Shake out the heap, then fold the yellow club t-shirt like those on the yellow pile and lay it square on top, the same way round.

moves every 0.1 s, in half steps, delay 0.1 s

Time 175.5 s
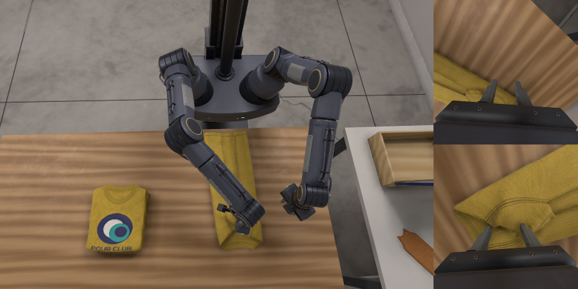C568 R539769279500600500521500598063e487685333 L579745289500600500554500416038e586651359

R528488494
R519466492
R512448493500500500496
R506450494
R504464498
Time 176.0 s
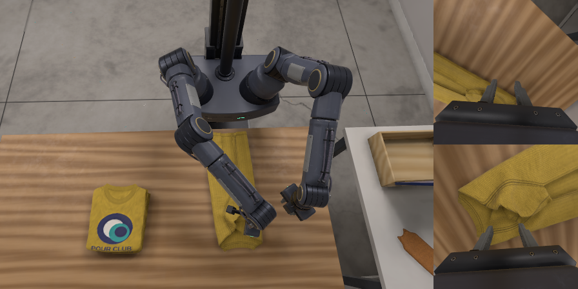C568 R546762277500600500521500598055e494686334 L579745289500600500554500416038e586651359

R499480498
hold
hold
hold
R484496495500498500500 L499500494500504500500
R464494483499494498494 L498504483498510501503
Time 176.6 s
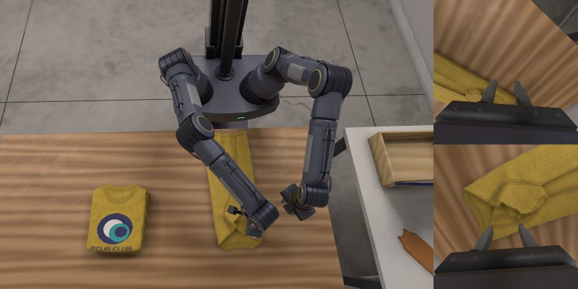C568 R546758276500600500521500598055e495685335 L579745289500600500554500416038e586651359

R434490467498488496500 L493508470499518503500
R414488460500484496490 L490510457499524503500
R405488456499482494500 L488512452497528504500
R411488462499482494490 L486514453497528504500
R420486471499482494500 L484514454496530505500
